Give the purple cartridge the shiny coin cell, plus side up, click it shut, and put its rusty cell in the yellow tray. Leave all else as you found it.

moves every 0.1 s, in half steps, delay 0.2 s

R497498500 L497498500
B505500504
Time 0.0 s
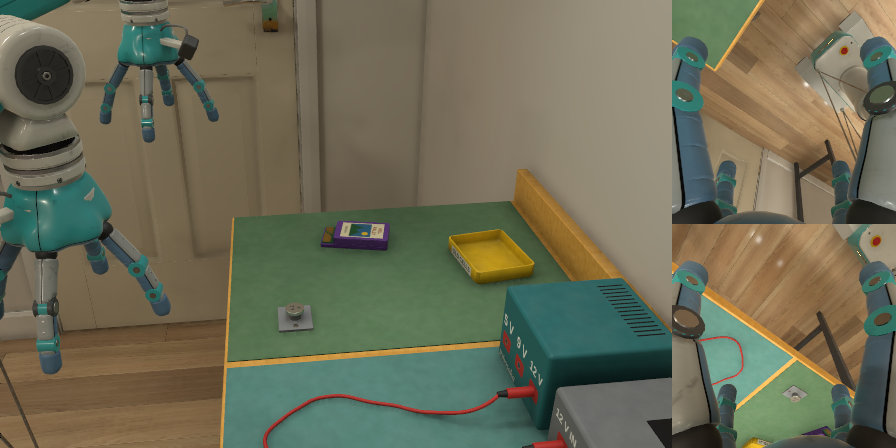C528 R442585373499600500496500600126t500427623i572500623m500572623r428500623e388542325 L437574472500600500505500400126t500573623i573500623m500427623r427500623e399533533

B517500514
B531501528
R507500503 B543502540
L505500504 B550503545
B551504542
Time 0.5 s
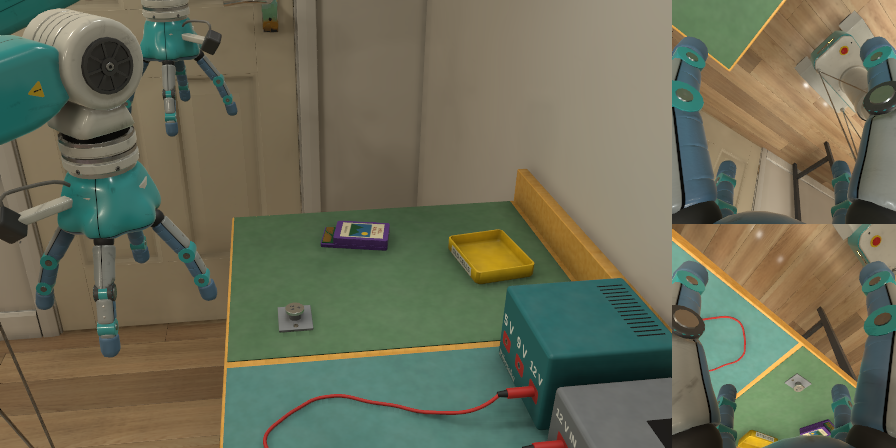C528 R459585383500600500488500599126t500427623i572500623m500572623r428500623e409542332 L448574482500600500512500401126t500573623i573500623m500427623r427500623e405533539

L499496502 B546505531
B536506516
R493494497 L494494495 B521507498
B511508482
B516508487
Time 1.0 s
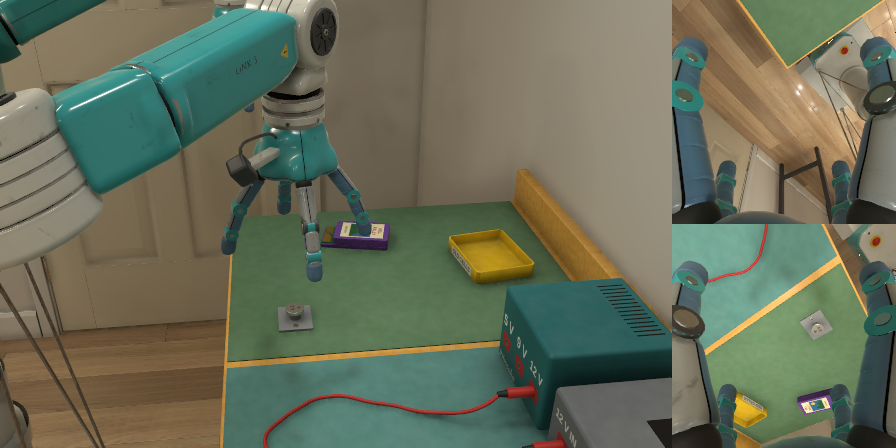C528 R490586405499600499474500597126t500427623i572500623m500572623r428500623e446542347 L464574502500600499526499404126t500573623i573500623m500427623r427500623e412533552

B530507492
B542505484
B550504481
B554503481
B553503481
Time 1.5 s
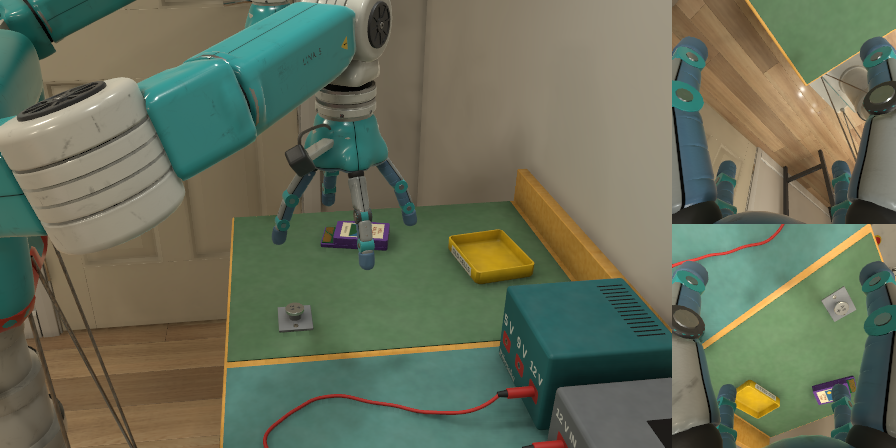C528 R507585411499600500473500596126t500427623i572500623m500572623r428500623e465542353 L480574507500600500527500404126t500573623i573500623m500427623r427500623e429533557

B548502481
B538502482
B524501484
hold
hold
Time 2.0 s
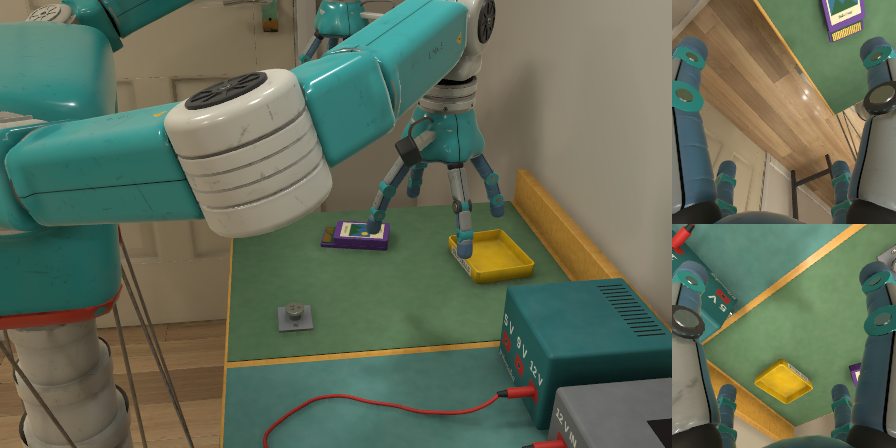C528 R527585415499600500475500597126t500427623i572500623m500572623r428500623e484541357 L502574512500600499526499403126t500573623i573500623m500427623r427500623e452533563

hold
hold
hold
hold
hold
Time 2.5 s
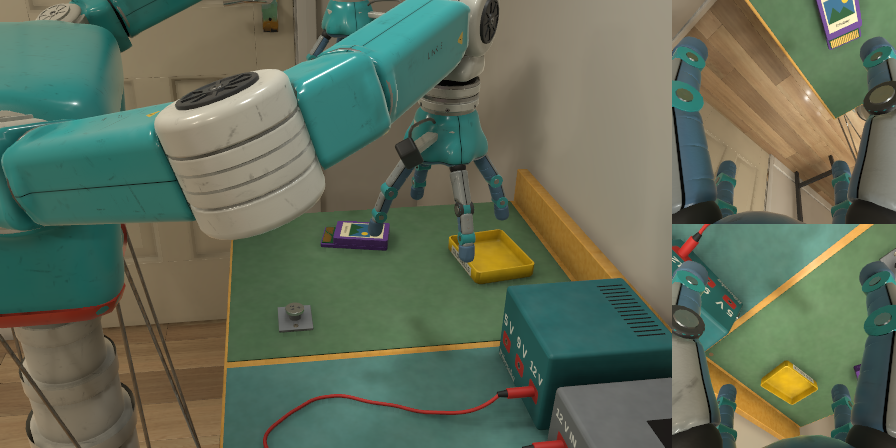C528 R527585413499600500476500597126t500427623i572500623m500572623r428500623e483541356 L503574510500600500524499403126t500573623i573500623m500427623r427500623e454533562

hold
hold
Rt500503501i499500501m500499501r501500501 B500500500
Rt500518507i493500503m500493503r507500503
Rt500546508i475500508m500475508r525500508
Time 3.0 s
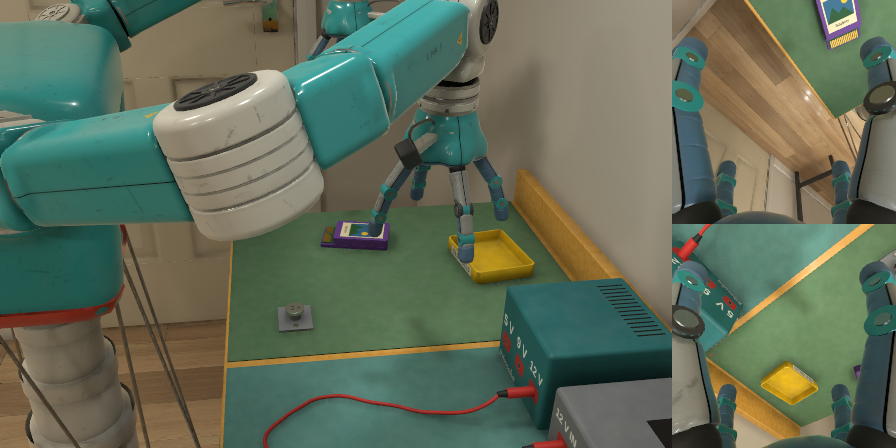C528 R527585413499600500476500597126t500427623i572500623m500572623r428500623e483542356 L503574510500600500524500403126t500573623i573500623m500427623r427500623e454533562

Rt500570499i456500508m500456508r544500508
Rt500580480i455500505m500455505r545500505
Ri468500501m500468501r532500501
hold
Rt500509493i493500499m500493499r507500499
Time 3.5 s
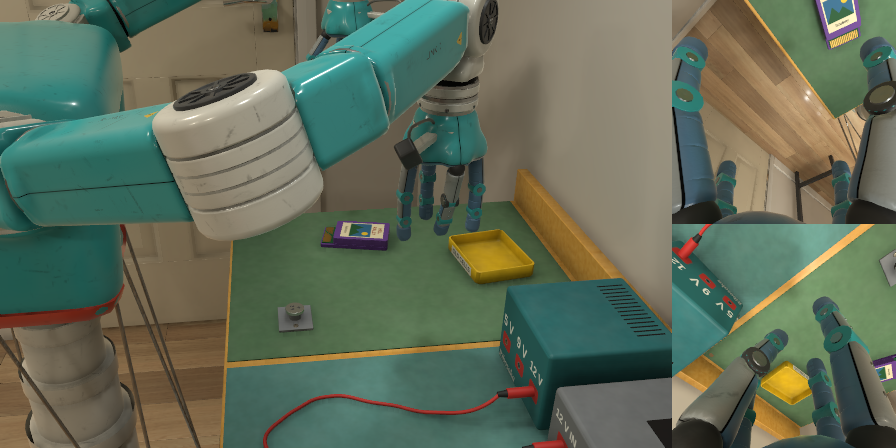C528 R527585413499600500476500597013t500507622i533500632m500533632r467500632e483542356 L503574510500600500524499403126t500573623i573500623m500427623r427500623e454533562

Rt500499501i492500495m500490495r508500495
Rt500491506i492500483m500489483r508500483
Rt500484509i495500468m500490467r505500468
Rt500484508i503500465m500497465r497500465
Rt500483508i507500478m500495469r493500478
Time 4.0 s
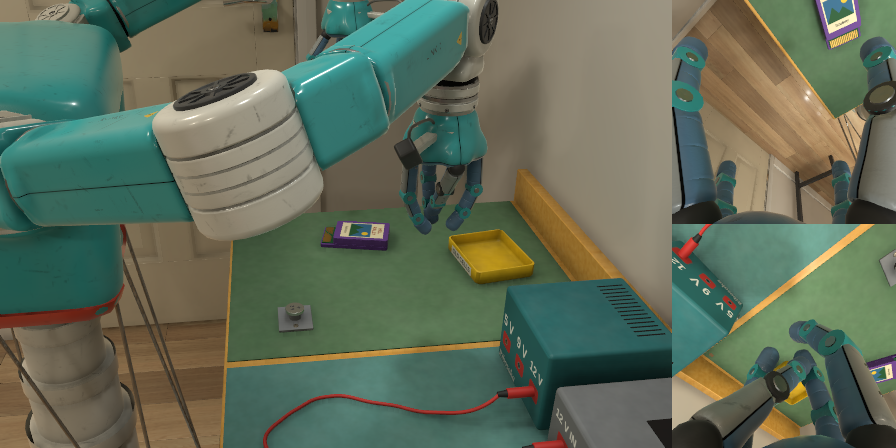C528 R527585413499600500476500597000t500518615i513500622m500521626r487500622e483542356 L503574510500600500524500403126t500573623i573500623m500427623r427500623e454533562

Rt500491503m500500484
Rt500495501i504500498m500504497r496500498
Rt500498501i503500497m500502498r497500497
R493498505498498499500 L498504496500498500500t500497501i497500501m500503501r503500501
R483504517498492496500i501500498m500500497r499500498 L500520484500494500500t500490503i485500504m500515504r515500504
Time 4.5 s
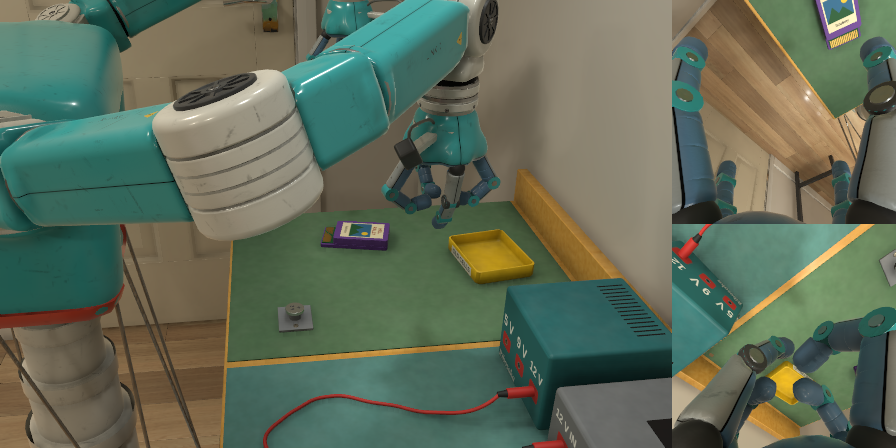C528 R527585413499600500476500597005t500501622i518500594m500519594r482500594e483542356 L503574510500600500524499403126t500573623i573500623m500427623r427500623e454533562

R470510530496484492500 L500540472500488500500t500496501i496500501m500504501r504500501
R459518544494476488500 L502558460500482500500t500490503i484500504m500516504r516500504
R452522553494472485500 L502572453500478500500t500504498i505500498m500495498r495500498
R448522558494470485500 L503578448501476498500t500499500i497500500m500503500r503500500
R446522560494470485500 L502580447501474498500t500491501i485500501m500515501r515500501
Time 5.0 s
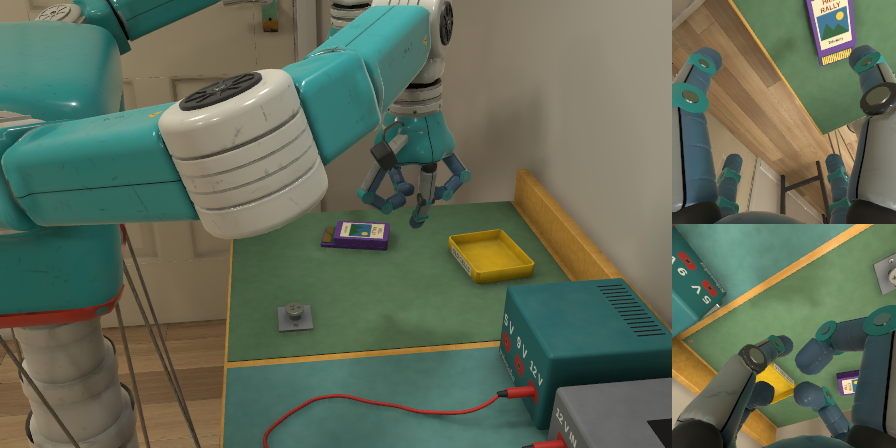C528 R520589421507600497463506593006t500500623i519500591m500519591r481500591e484542357 L504585503500600500535500406112t500564626i562500626m500438626r438500626e457537559

R446522557493470484500 L503580448500474500500t500500499i502500499m500498499r498500499
R446524557493468484500e521498540 L503578448500476500500t500505498i509500497m500491497r491500497
R446524560494468485500e522494549 L503572451500478500500
R446522560494470485500e526502557 L503560458498480499500
R445524558493470484500e527504565 L501544470498486499500i503500499m500497499r497500499
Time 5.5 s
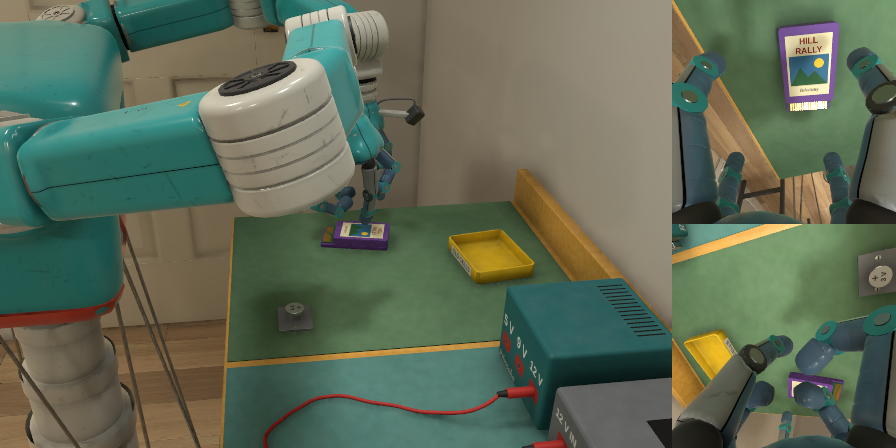C528 R505596437523597495439519577006t500500623i519500591m500520591r481500591e488542366 L505607489499600500556501417116t500566624i564500625m500436625r436500625e463547548

R446524557493470484500 L500526482501492498500
R448522558494470485500 L499510492501496498500
R446524560494468485500
R446524560493468484500
R448524558493470484500
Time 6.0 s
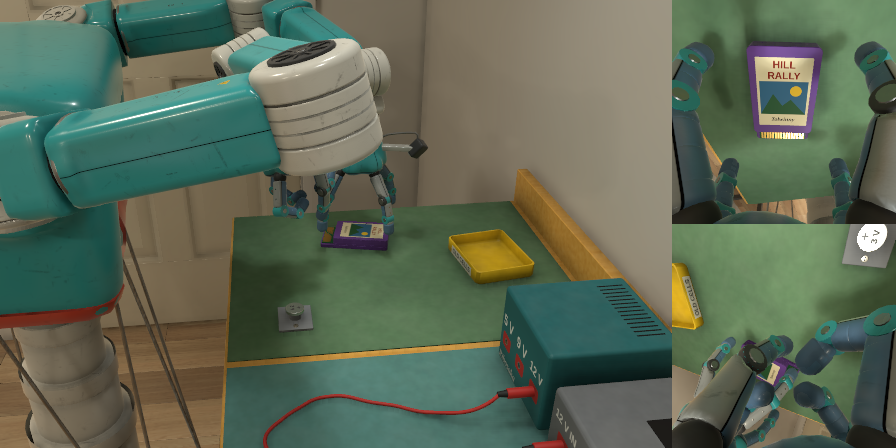C528 R490603455540591499422535553006t500500623i519500591m500520591r481500591e496543389 L506616483500600500564500423124t500569623i569500623m500431623r431500623e465553541

R452524556494470485500
R459524557494468485500
R475526557493470484500
R490528554493470484500
R507528549494470485500
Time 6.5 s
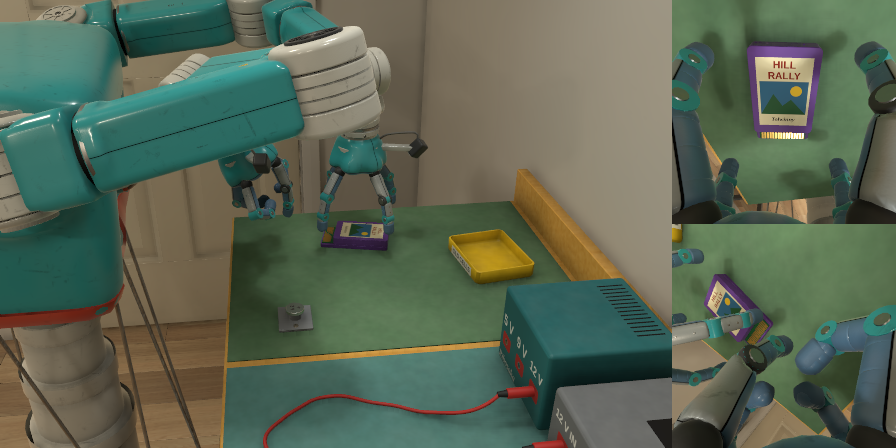C528 R479610469552585506417548528006t500500623i519500591m500520591r481500591e496545410 L506616483500600500563500423124t500569623i569500623m500431623r431500623e465553541

R517524542494474488500
R519518531496482492500
R513510519499490494500
R507502508500496497500
hold
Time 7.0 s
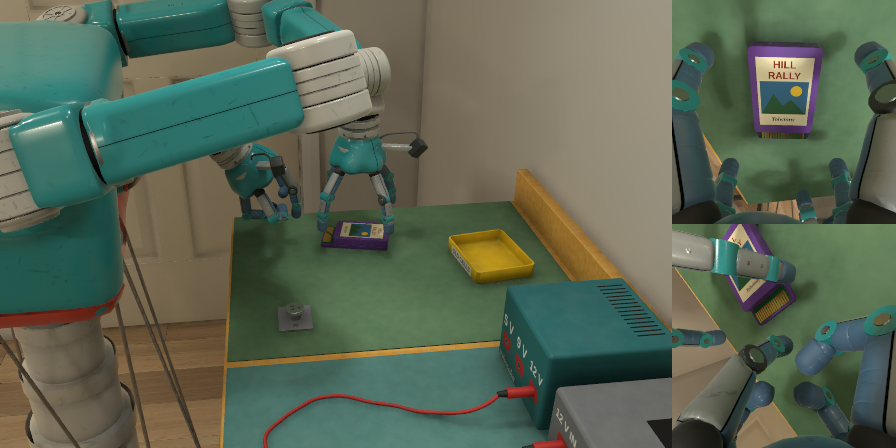C528 R482617481559579514419559507006t500500623i519500591m500520591r481500591e494548421 L506616483500600500563500423124t500569623i569500623m500431623r431500623e465553541

hold
hold
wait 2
R496494499 L497494500
hold
R498496499
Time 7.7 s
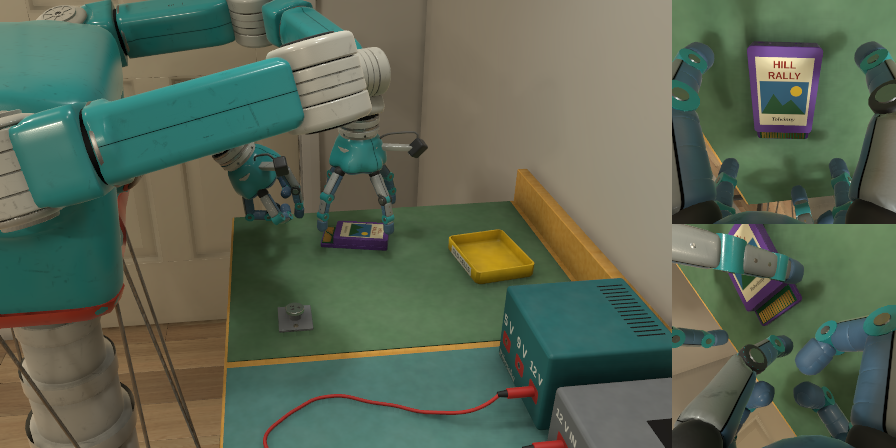C528 R482617481560579515420559506006t500500623i519500591m500520591r481500591e494549422 L506616483500600500563500423124t500569623i569500623m500431623r431500623e465553541

L498498499
hold
L501506498t500493500i494500500m500506500r506500500
L506524499500504500500t500487500i488500500m500512500r512500500
R503500503 L508536499499506502500
R516508505 L504538498t500492500i489500500m500511500r511500500
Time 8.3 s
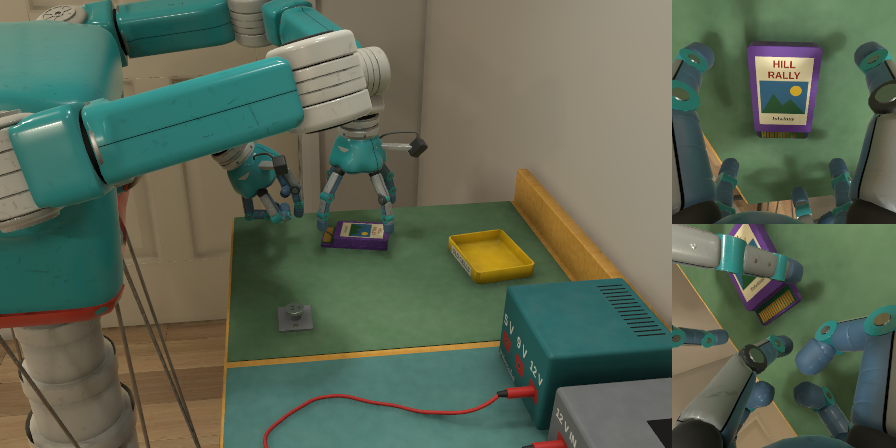C528 R482617481560579515420559506006t500500623i519500591m500520591r481500591e494548421 L506617483500600500564500423122t500568623i567500623m500433623r433500623e465553541

R526514509 L501530498t500495500i489500500m500511500r511500500
R532514508500502500500 L500512500t500496500i489500500m500511500r511500500
R532516508 Lt500495500i489500500m500511500r511500500
R529516508501502498500 Lt500494500i489500500m500511500r511500500
R523516506 Lt500492500i493500500m500498500r499500500
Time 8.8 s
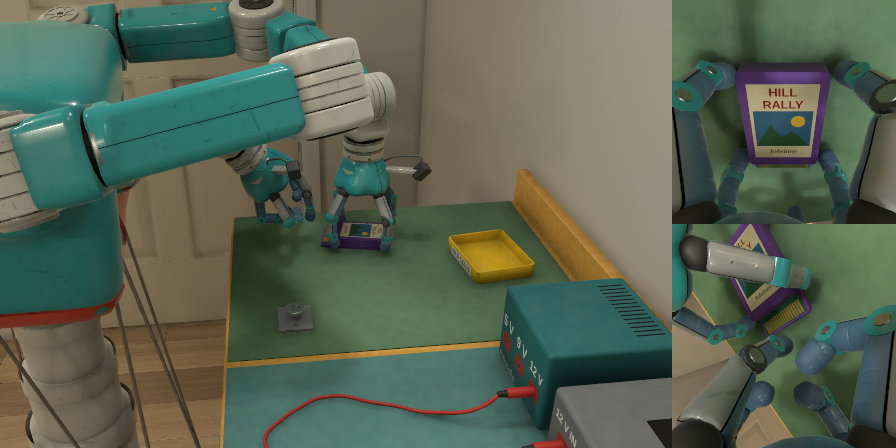C528 R489620483560579514420559507006t500500623i519500591m500520591r481500591e495551420 L508625483499600500561500421089t500553623i549500623m500451623r451500623e465559540

R515516504500502500500 Lt500499500i495500499m500505499r505500499
R506514502 Lt500488499i478500496m500524496r524500496
R504510501 Lt500477496i463500488m500540488r540500488
R502510501 Lt500471494i458500484m500544484r545500484
R500508500 Lm500542485r544500485
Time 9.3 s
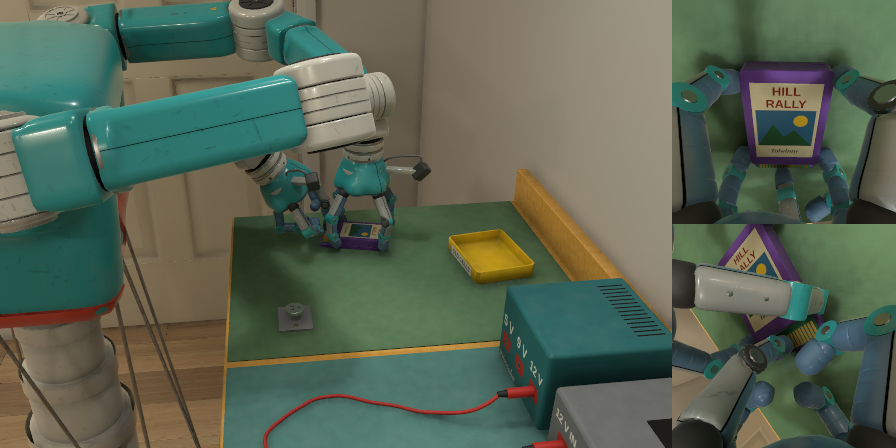C528 R493625485560579514420559508006t500500623i519500591m500520591r481500591e495554420 L508625483499600500561500421084t500550623i545500623m500453623r452500623e465559540

R498508499 Li460500485
R498510499 Lr542500486
R498512499
hold
hold
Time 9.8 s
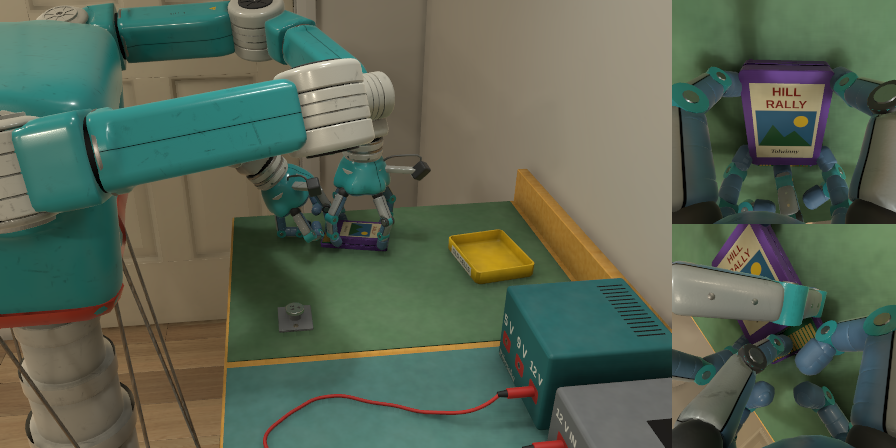C528 R494627485561578514421560508007t500499624i519500591m500520591r481500591e495555420 L508625483500600500562500421080t500548623i543500623m500455623r454500623e465559540

Rt500502499 L498492499
L498486499
L500482500
R498510499 L502478501
R495498496t500503498 L502468501
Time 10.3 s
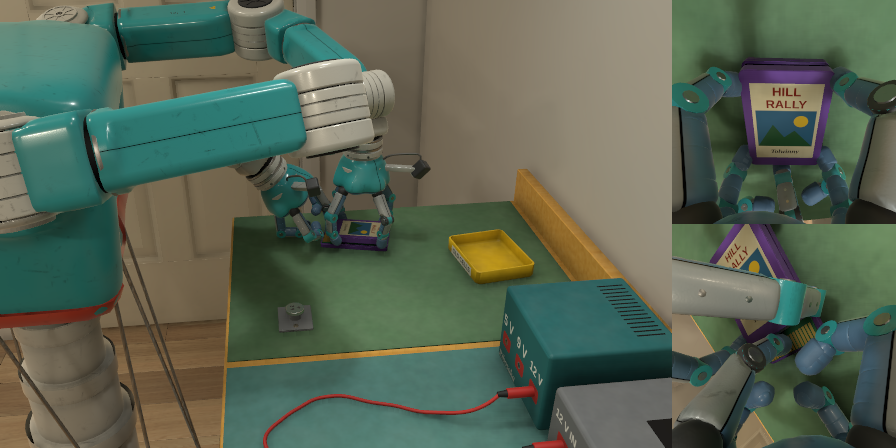C528 R494627485561578514421560508008t500499624i519500591m500520591r481500591e495555420 L507624482499600500561500421080t500548623i543500623m500455623r454500623e465558540

R491484492499500504500 L500458500
R485468480501506511500t500504498 L500454500
R478460467502510517500t500500501 L498460499
R473462455502512523500t500499501 L498476499i460499485m499541485
R471464450503514525500e503472448 Li460499485m499541485
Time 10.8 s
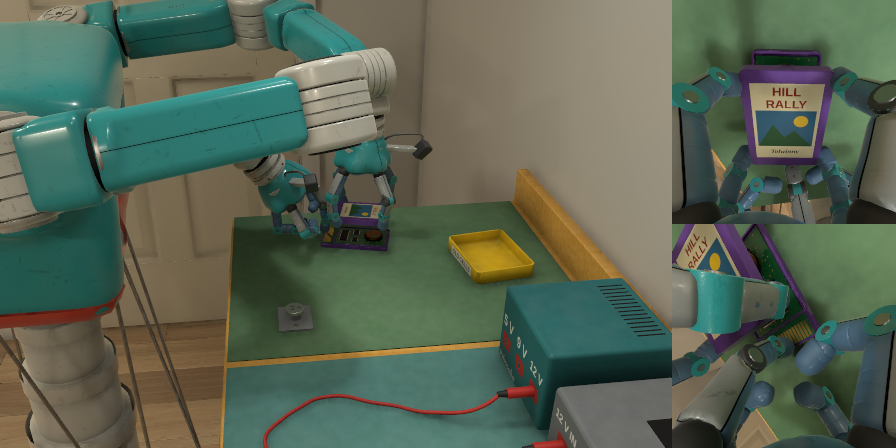C528 R492624483558581513418557510005t500501622i519500591m500520591r481500591e496553418 L508615483499600500561500421080t500548623i543500623m500455623r454500623e465554540

R470464448501516527500t500499500e503474443 Li460499485m499541485
R470464448501516527500 Li460499485m498541485r542499486
R473468450501516527500 Li460499485m498541485r542499486
R477472455501514524500 Li460499485m498541485r542499486
R481478466502510517500 Li460499485m498541485r542499486
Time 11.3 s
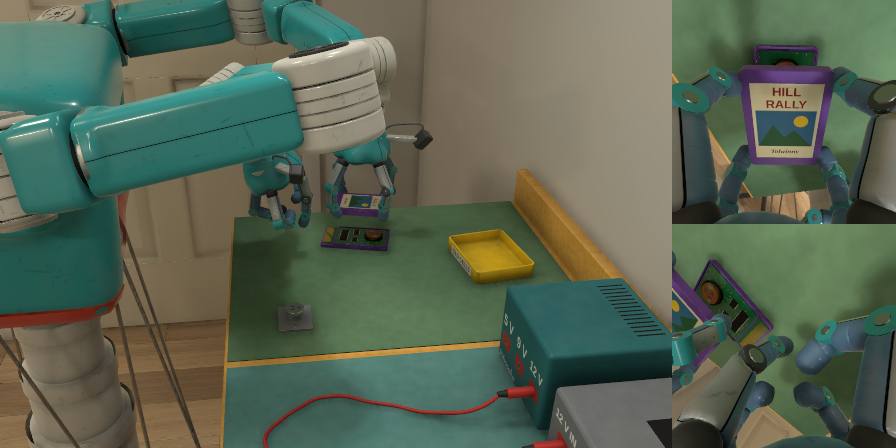C528 R483614468536593508409534524006t500500623i519500591m500520591r481500591e497546400 L508613483499600500561500421080t500548623i543500623m500455623r454500623e465552540

R486484479501506511500 Li460499485m498541485r542499486
R493492489 Li460499485m498541485r542499486
Li460499485m498541485r542499486
Li460499485m498541485r542499486
Li460499485m498541485r542499486
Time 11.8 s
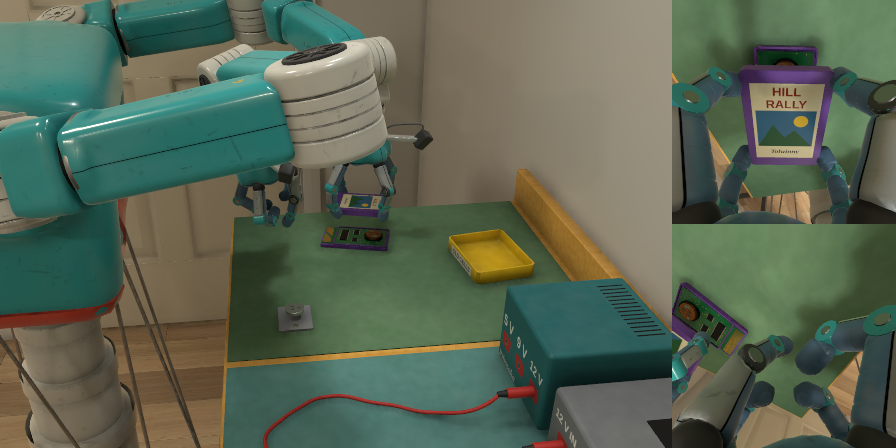C528 R480610461525597506407522530006t500500623i519500591m500520591r481500591e497545393 L508613483499600500561500421080t500548623i543500623m500455623r454500623e465552540

Rm500500501 Li460499485m498541485r542499486
Rt500489504i505500511m500503510r495500511 Li460499485m498541485r542499486
Rt500466508i528500528m500517526r472500528 Li460499485m498541485r542499486
Rt500444505i555500528m500539532r445500528 Li460499485m498541485r542499486
Rt500441497i563500512m500547522r437500512 Li460499485m498541485r542499486
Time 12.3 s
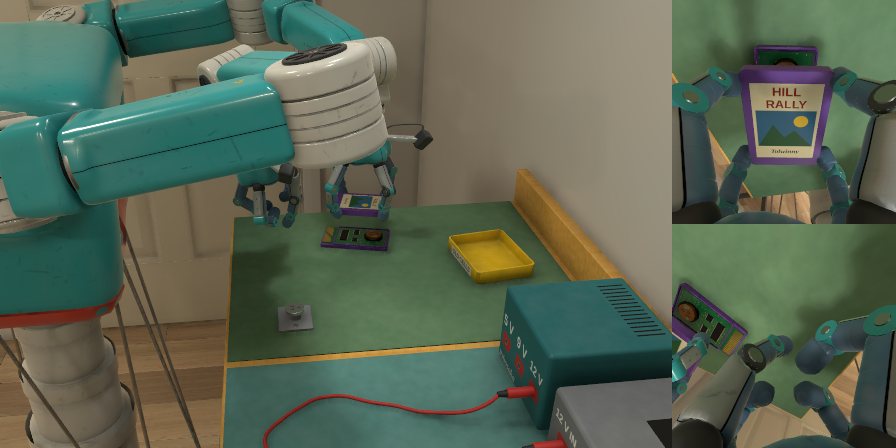C528 R480610461525597506407522530009t500498624i520500593m500520593r480500593e497545393 L508613483499600500561500421080t500548623i543500623m500455623r454500623e465552540

Ri551500494m500535509r449500494 Li460499485m497541485r542499486
Rt500478493i528500488m500521499r472500488 Li460499485m497541485r542499486
Ri513500491r487500491 Li460499485m497541485r542499486
Ri506500495r494500495 Li460499485m497541485r542499486
Rt500503500m500496500 L500496503i460499485m497541485r542499486
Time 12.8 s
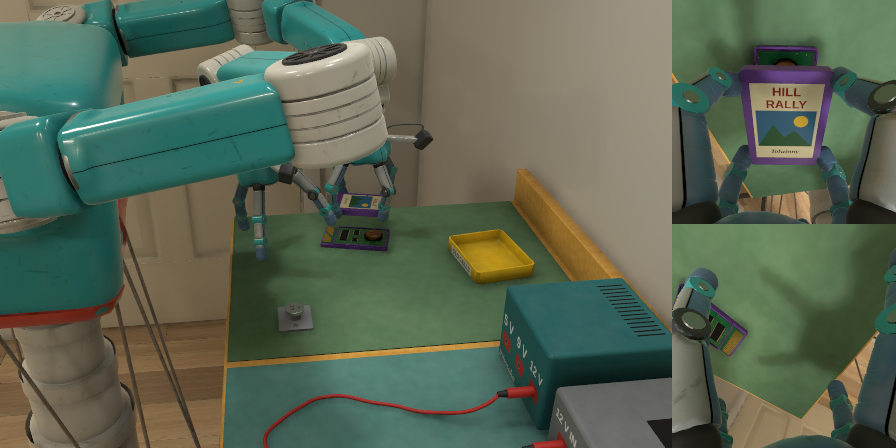C528 R480610461525597506407522530126t500430624i592500612m500570624r408500612e497545393 L508613483499600500561500421080t500548623i543500623m500455623r454500623e465552540

R502498501500504500500t500512500m500488500 L504498521496500499500i460499485m497541485r542499486
R506498505502510501500m500488500 L509502543490500500500i460499485m497541485r542499486
R511500509500514503500t500510499m500489499 L514504568486500501500i460499485m497541485r542499486
R515500510503518503500t500507499m500489499 L520504583482500503500i460499485m497541485r542499486
R515500510503522503500t500505500m500488500 L519506588480500502500i460499485m497541485r542499486
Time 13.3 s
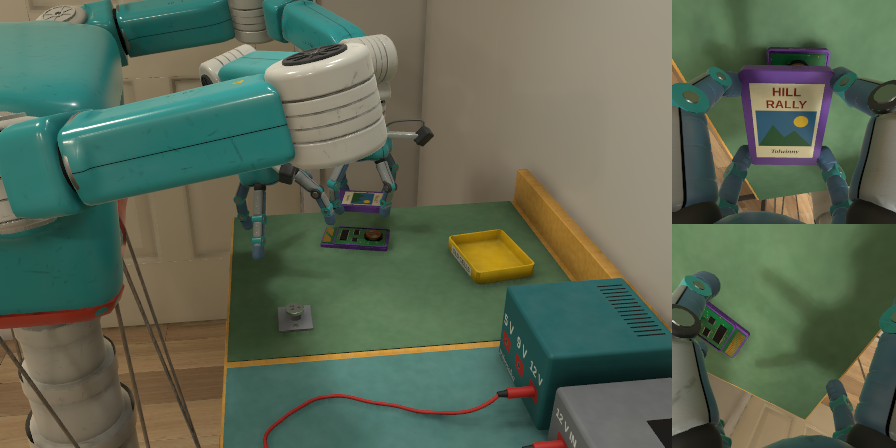C528 R481610462525597506408522533111t500438624i596500609m500562624r404500609e497545393 L509613487500600496561497421080t500548623i543500623m500455623r454500623e464553546

R517500511503524503500t500505500m500487500 L518506582482500500500i460499485m497541485r542499486
R518500512503524503500t500506500m500487500 L512502564486500501500i460499485m497541485r542499486
R518500512503524503500t500507500m500488500 L508500540492500501500i460499485m497541485r542499486
R518500512503524503500t500508500m500488500 L503500518i460499485m497541485r542498486
R518500512503524503500t500508500m500488500 L501498506i460498485m496541485r542498486
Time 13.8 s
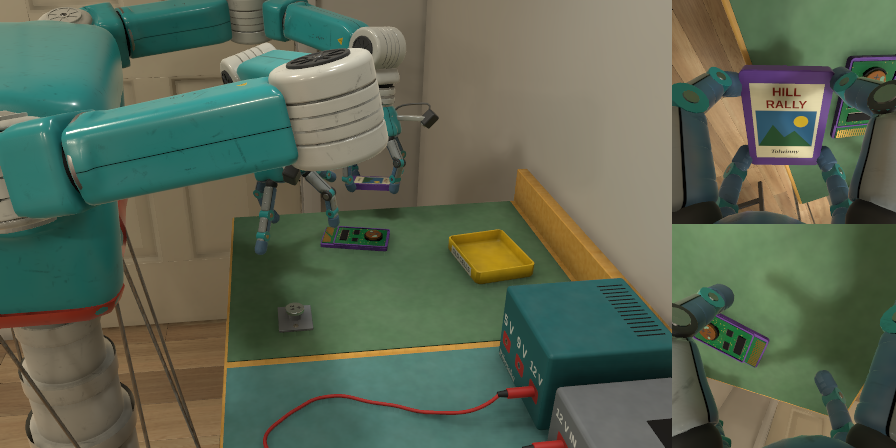C528 R486611465523597503417518552085t500447623i596500609m500545623r404500609e497547396 L514615509498598480562485423080t500548623i543500623m500455623r454500623e459558565

R518500512503524503500t500508500m500488500 L499496502500500500500i460498485m496541485r542498486
R518500512503524503500t500510500m500488500 L498496499i460498485m496541485r542498486
R520500511503524503500t500512500m500495500 Li460498485m496541485r542498485
R520502511503524503500t500512500m500495500 Li460498485m496541485r542498485
R518502512504524501500t500512500m500497500 Li460498486m496541485r542498486
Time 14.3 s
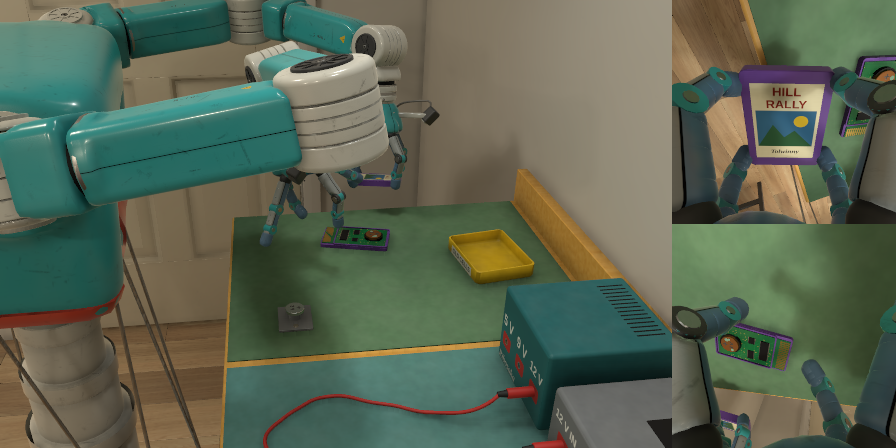C528 R491612468521598500430515570056t500459623i596500609m500529623r404500609e498549398 L514615511498598478562484423080t500548623i543500623m500455623r454500623e458559567

R518500512504524501500t500503499m500495499 Li460498486m496541485r542498486
R518500512503524503500t500511496i498500501m500481493r502500501 Li460498486m496541485r542498486
R518500512505522504500t500504500i500500499m500499500r500500499 Li460498486m496541485r542498486
R518500512505522504500t500510497i499500500m500489495r501500501 Li460498486m496541485r542498486
R520500511503524503500t500498502i502500498m500508503r498500498 Li461498486m496541485r542498486
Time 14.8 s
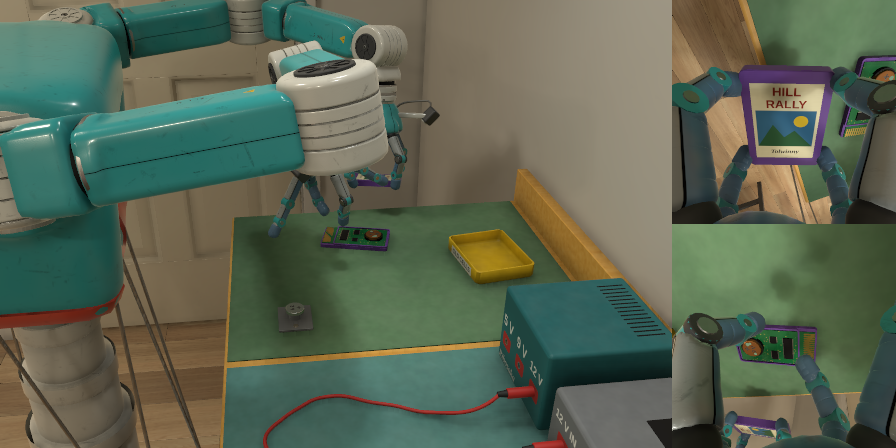C528 R497613472518598499449511585033t500473622i595500609m500520622r405500609e498551401 L514615511498598478562484423080t500548623i543500623m500455623r454500623e458559567

R520500511503524503500t500499501i501500500 Li461498486m496541485r542498486
R518500512503524503500i502500499 Li461498486m496541485r542498486
R518502512503524503500r498500498e500500513 Li461498486m496541485r542498486
R517504511503524503500 Li461498486m496541485r542498486
R517504511503524503500r497500497 Li461498486m496541485r542498486
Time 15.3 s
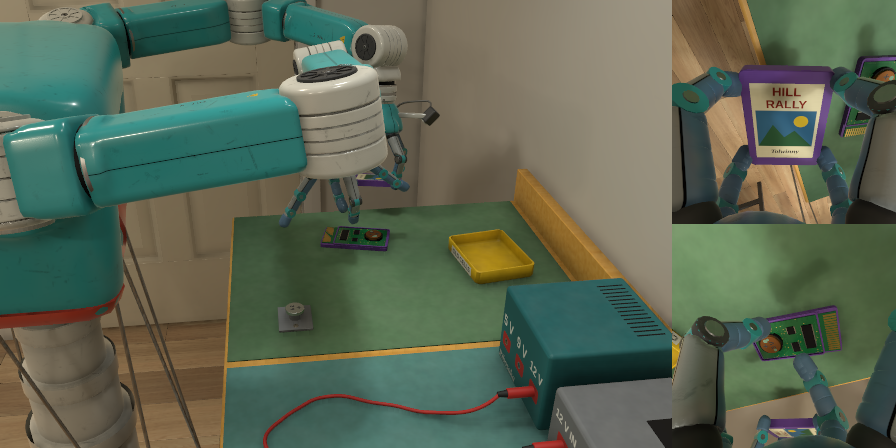C528 R503614475515599498469506595030t500477623i597500608m500521623r406500611e498553404 L514615511498598478562484423080t500548623i543500623m500455623r454500623e458559567

R516506513503524503500r497500497 Li461498486m496541485r542498486
R516508513504524501500r497500497 Li461498486m496541485r542498486
R517508511504524501500 Li461498486m496541485r542498486
R515510510503524503500 Li461498486m496541485r542498486
R514510511503522503500 Lt500474495i461498486m496541485r542498486
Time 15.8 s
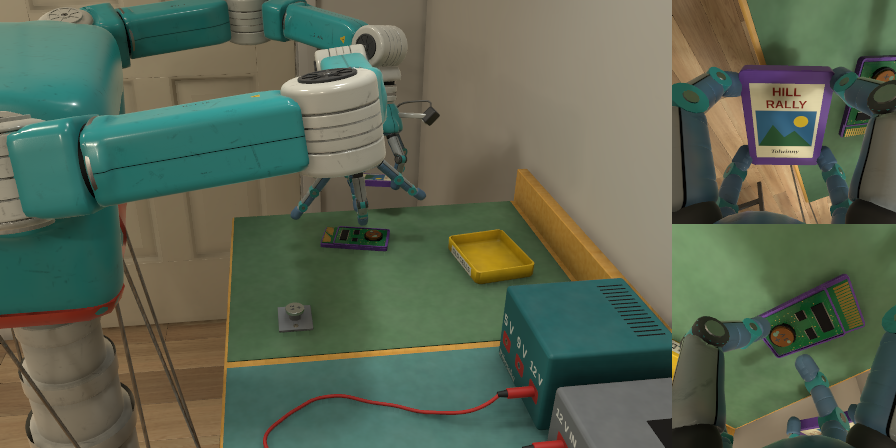C528 R507616479512599498491503600032t500477623i597500608m500522623r406500611e498554408 L514615511498598478562484423080t500548623i543500623m500455623r454500623e458559567

R512508510503520503500 Li461498486m496541485r542498486
R509504508503516503500 Li461498486m496541485r542498486
R506502505502512501500 Li461498486m496541485r542498486
R505500504500508500500 Li461498486m496541485r542498486
R502500501 Li461498486m496541485r542498486
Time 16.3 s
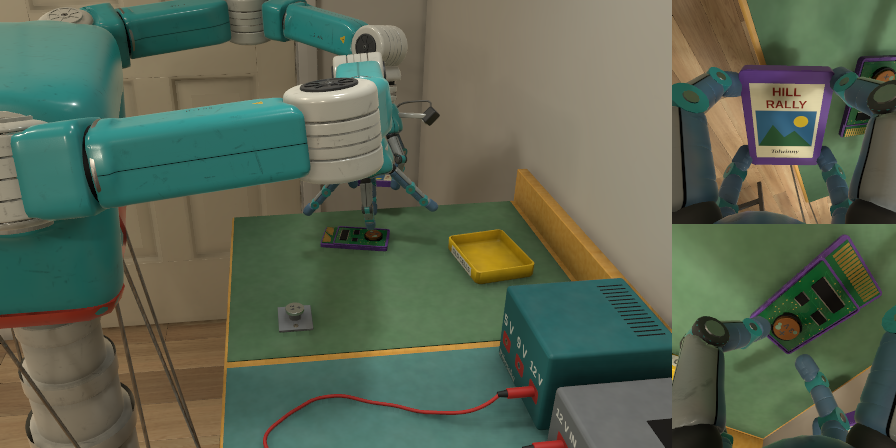C528 R512619482509600499512500599032t500477623i597500608m500522623r406500611e498558411 L514615511498598478562484423080t500548623i543500623m500455623r454500623e458559567

Li461498486m496541485r542498486
Li461498486m495541485r542498486
Li461498486m495541485r542498486
R498498499 Li461498486m495541485r542498486
R497510500503500500500 Li461498486m495541485r542498485
R499524502 Li462498487m495541485r542498486
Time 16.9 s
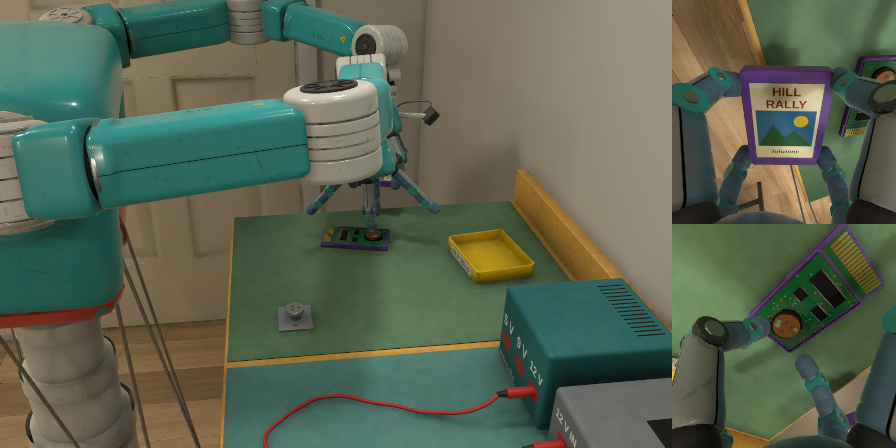C528 R512620482509600498515500599032t500477623i597500608m500522623r406500611e498558411 L514615511498598478562484423080t500548623i543500623m500455623r454500623e458559567

R500526500 Li462498487m495541485r542498486
R499520502 Li462498487m495541485r542498486
R497510500 Li462498487m495541485r542498486
Li462498487m495541485r542498486
Li462498487m495541485r542498486
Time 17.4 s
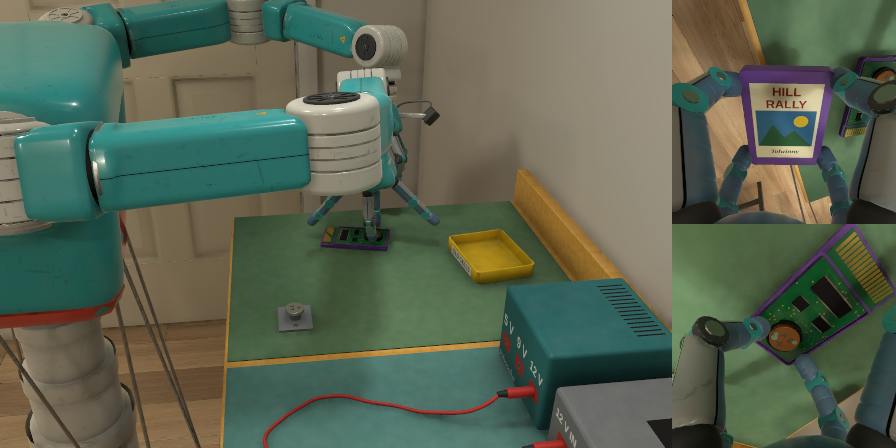C528 R512626482509600499515499599032t500477623i597500608m500522623r406500611e498562411 L514615511498598478562484423080t500548623i543500623m500455623r454500623e458559567

Li462498487m495541485r542498486
Rt500503500m500496500r498500498 Li462498487m495541485r542498486
Rt500504500 Li462498487m495541485r542498486
Rt500504500m500495500 Li462498487m495541485r542498486
Rt500504500m500495500 Li462498487m495541485r542498486
Rt500504500m500495500r497500497 Li462498487m495541485r542498486
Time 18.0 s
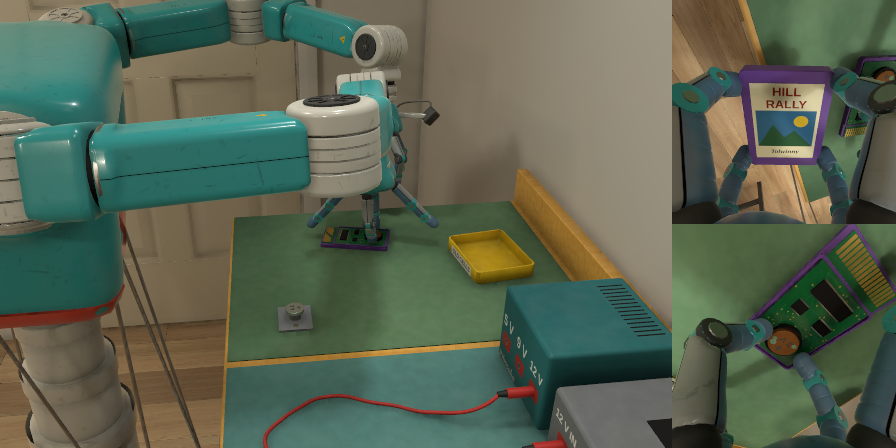C528 R512626482509600499515499599025t500481623i597500608m500519623r407500611e498562411 L514615511498598478562484423080t500548623i543500623m500455623r454500623e458559567

Rt500504500m500495500 Li462498487m495541485r542498486
Rt500501500m500499499 Li462498487m495541485r542498486
Rt500505497i498500501m500491495r498500498 Li462498487m495541485r542498486
Ri497500503r499500499 Li462498487m495541485r542498486
Rt500506498i497500503m500492497 Li462498487m495541485r542498486
Rt500504499i495500504m500493498r499500500 Li462498487m495541485r542498486
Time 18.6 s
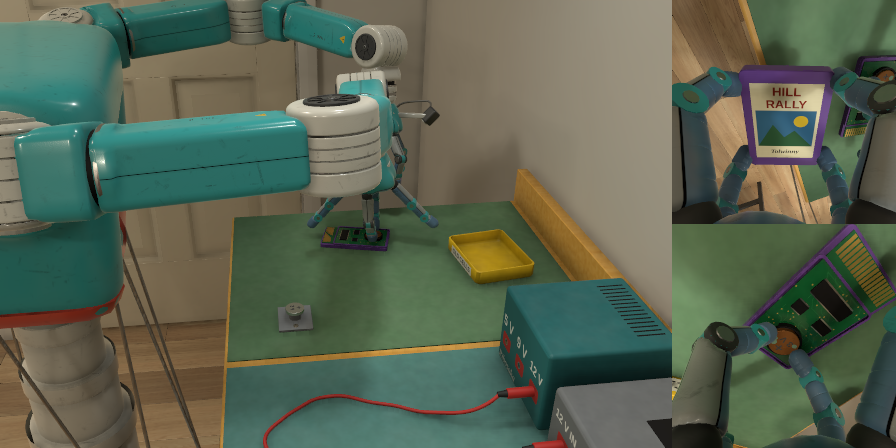C528 R512625482509600499515499599013t500486621i595500610m500512621r408500612e498561411 L514615511498598478562484423080t500548623i543500623m500455623r454500623e458559567

Rt500504499i497500503m500492497r501500500 Li462498487m495541485r542498486
Rt500505498i497500502m500491496r501500500 Li462498487m495541485r542498486
R498498499t500506497i496500503m500490494r503500502 Li462498487m495541485r542498486
R498488499t500507497m500489494r505500503 Li462498487m495541485r542498486
R498476499t500508496i495500503m500487493 Li462498487m495541485r542498486
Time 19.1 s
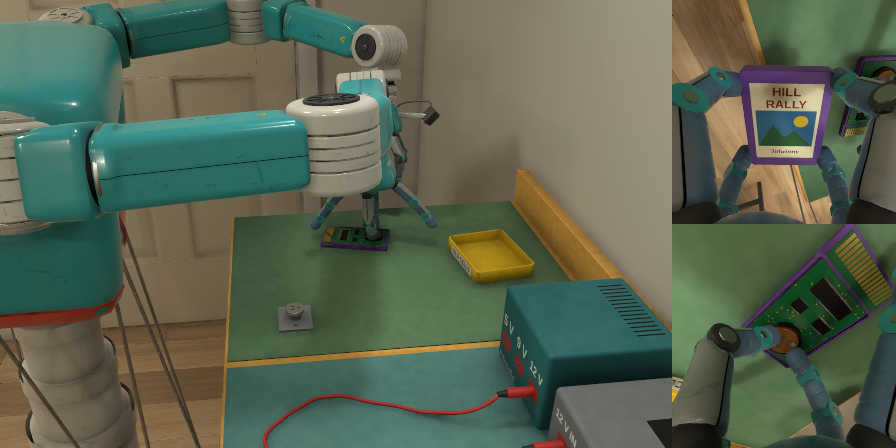C528 R512625482509600499515499599012t500487622i590500613m500512622r410500613e498561411 L514615511498598478562484423080t500548623i543500623m500455623r454500623e458559567

R497462500498492499500t500509495i496500503m500486492r505500503 Li463498487m494541485r542498486
R500454500496482499500t500510494i496500503m500485491r504500503e498472506 Li463498487m494541485r542498486
R507454498493476499500t500511494i495500503m500484491e497470507 Li463498487m494541485r542498486
R516460493490472500500t500512493i498500501m500483489r504500503e497478507 Li463498487m494541485r542498486
R534474486490468500500i499500501m500482489r506500503e498488506 Li463498487m494541485r542498485
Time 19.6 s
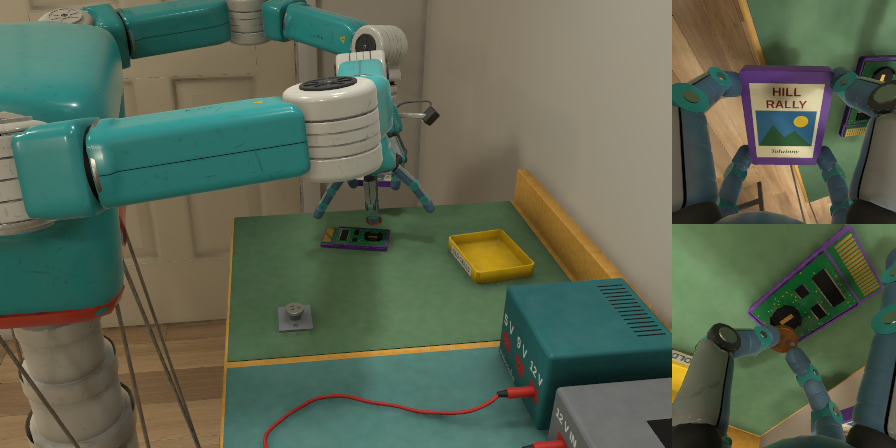C528 R513616482509600497503503600012t500486622i584500618m500511622r416500617e497556412 L514615511498598478562484423080t500548623i543500623m500455623r454500623e458559567

R548490482490466500500t500513492i497500501m500481488e499498504 Li463498487m494541485r542498485
R556496479490466500500e499500504 Li463498487m494541485r542498485
R556498479490464500500i499500500r503500502 Li463498488m494541485r542498486
R553498479491464498500i497500501 Li463498488m494541485r542498486
R553498479491466498500i496500502r502500501 Li463498488m494541485r542498486
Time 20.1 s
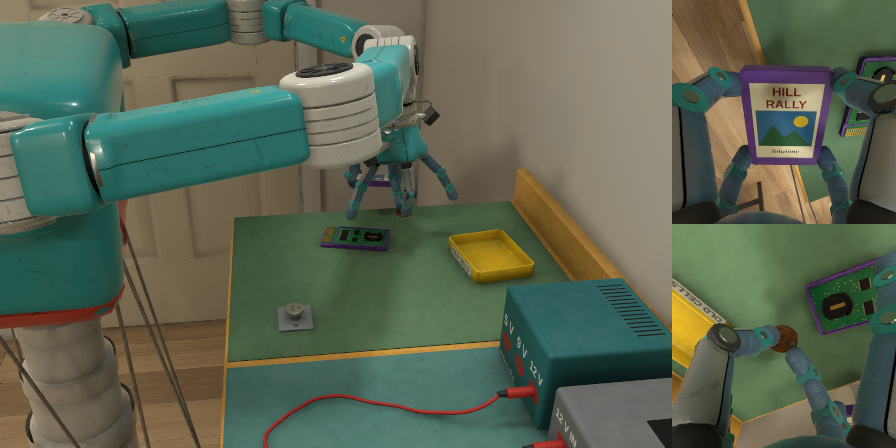C528 R526613477511599491472512595012t500486622i580500620m500511622r422500621e497554413 L514615511498598478562484423080t500548623i543500623m500455623r454500623e458559567

R556496479490466500500 Li463497488m494541485r542498486
R556496479488466498500 Li463497488m494541485r542498486
R556498479490466497500 Li463497488m494541485r542498486
R555498477491464498500 Li463497488m494541485r542498486
R552496478490466500500 Li463497488m494541485r542497486
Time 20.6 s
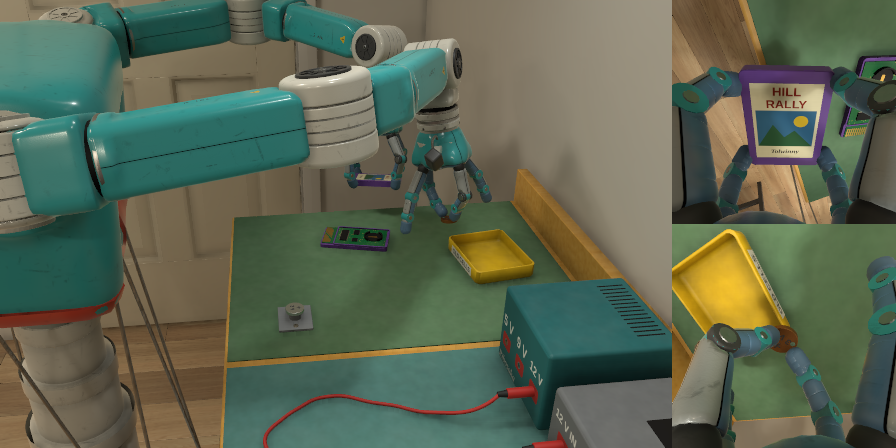C528 R542613471516598486443520579012t500486622i576500622m500511622r424500622e497556416 L514615511498598478562484423080t500548623i543500623m500455623r454500623e458559567

R548496482491470498500 Li463497488m494541485r542497486
R536496488494476498500 Li463497488m494541485r542497486
R523498490496484499500 Li463497488m494541485r542497486
R511498493 Li463497488m494541485r542497486
Li463497488m494541485r542497486
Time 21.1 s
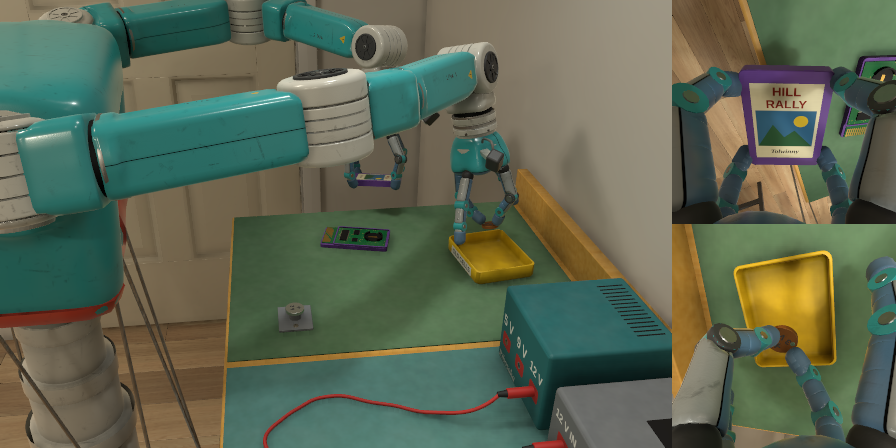C528 R554613467520597484425525561012t500486622i576500622m500511622r424500622e495558421 L514615511498598479562484423080t500548623i543500623m500455623r454500623e458559567

Li463497488m494541485r542497486
R497496500 Li463497488m494541485r542497486
Li463497488m494541485r542497486
Li464497488m494541485r542497486
R497506500 Li464497488m494541485r542497486
R496520499500498500500 Li464497488m494541485r542497486
R495534496 Li464497488m494541485r542497486
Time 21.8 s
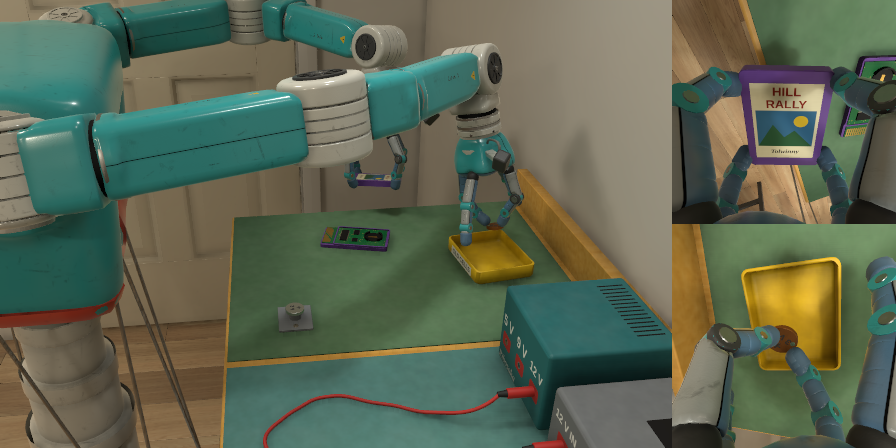C528 R554613467520597484425526561012t500486622i576500622m500511622r424500622e496558421 L514615511498598478562484423080t500548623i543500623m500455623r454500623e458559567

R498538496 Li464497488m494541485r542497486
R498534499 Li464497488m494541485r542497486
R497524500 Li464497488m493541485r542497486
R497516500 Li464497488m493541485r542497486
R497510500 Lt499475495i464497488m493541485r542497486
